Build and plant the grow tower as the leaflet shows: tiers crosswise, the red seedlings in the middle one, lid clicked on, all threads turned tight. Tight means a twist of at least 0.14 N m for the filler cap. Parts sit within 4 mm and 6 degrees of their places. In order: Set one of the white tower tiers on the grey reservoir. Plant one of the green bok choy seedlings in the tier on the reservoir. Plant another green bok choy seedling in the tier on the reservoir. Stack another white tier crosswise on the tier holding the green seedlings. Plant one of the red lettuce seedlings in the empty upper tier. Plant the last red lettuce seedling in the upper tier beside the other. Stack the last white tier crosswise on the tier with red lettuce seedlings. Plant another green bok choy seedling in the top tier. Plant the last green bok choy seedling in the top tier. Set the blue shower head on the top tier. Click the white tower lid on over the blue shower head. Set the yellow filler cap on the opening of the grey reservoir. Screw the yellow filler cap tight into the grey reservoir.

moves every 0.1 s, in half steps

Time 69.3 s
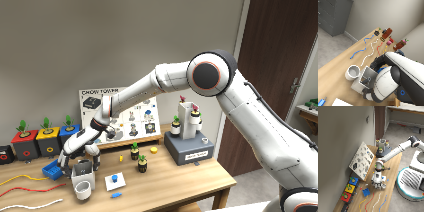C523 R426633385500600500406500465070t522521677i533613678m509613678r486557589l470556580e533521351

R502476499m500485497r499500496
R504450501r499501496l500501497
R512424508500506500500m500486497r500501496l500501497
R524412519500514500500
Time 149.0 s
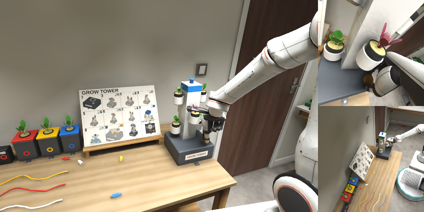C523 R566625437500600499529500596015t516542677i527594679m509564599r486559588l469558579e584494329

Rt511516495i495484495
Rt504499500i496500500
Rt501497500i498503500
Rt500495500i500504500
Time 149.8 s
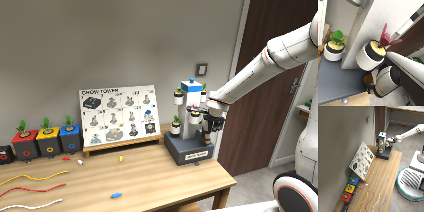C523 R565625437500600500529500596018t505540677i537595678m509564599r486559588l469558579e584494329

Rt489511499i510490499
Rt501512499i501489498
Rt510514499i494486497
Rt512514498i492485496
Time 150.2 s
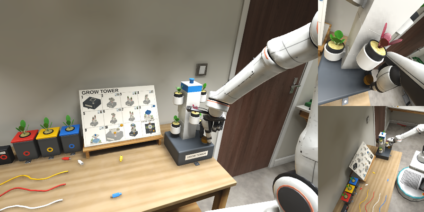C523 R566625437500600500529500596002t501551676i542585678m509564599r486559588l469558579e584494329

Rt513509500i493489497
Rt514508499i493489496
Rt515508499i492489496
Rt515509497i491489495
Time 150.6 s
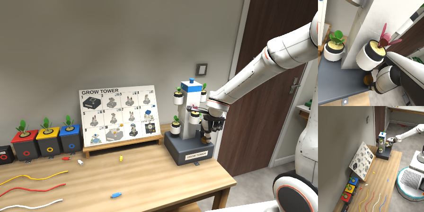C523 R566625437500600500529500596008t506547677i538589679m509564599r486559588l469558579e584494329

Rt515511496i490488495
Rt515512496i490487495
Rt515514495i492486495
Rt513515495i494484495
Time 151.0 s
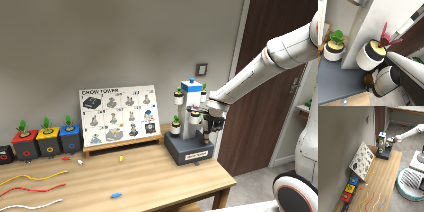C523 R566626437500600499529500596016t518542677i525594678m509564599r486559588l469558579e584494329

Rt510516495
Rt502498500i497501500
Rt500495500i499504500
Rt498495500i501504500
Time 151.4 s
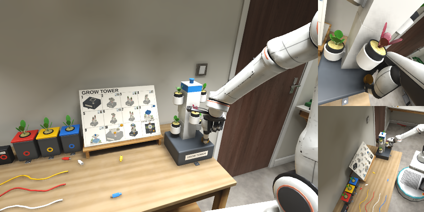C523 R566625437500600500529500596021t521538677i521598678m509564599r486559588l469558579e584494329

R500498500t492498500i508501500
Rt484503500i515496500
Rt480509500i518491500
Rt485511500i513490500
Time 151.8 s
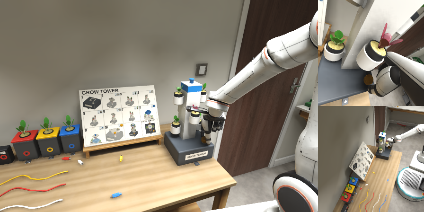C523 R565625437500600499529500596014t501542677i540592679m509564599r486559588l469558579e584494329

Rt496512500i505490499
Rt507514499i496487497
Rt512515498i492485496
Rt514509499i493489497
